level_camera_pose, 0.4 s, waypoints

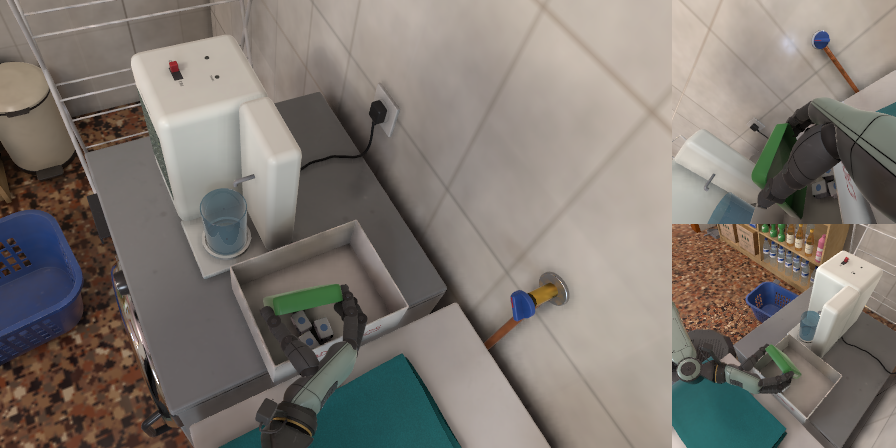R 54 759 325, -31 16 94, 95 0 32, 107, tips 20 -10 149, 27 117 150, 5 117 150, -16 112 145. Camera 917, 11 84 53, 99 -13 0
R513690331469516594595500532107t500500500i500500500m500500500r500500500

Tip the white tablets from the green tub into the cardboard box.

R513688333466526591594500535092t499526504i501486502m500487500
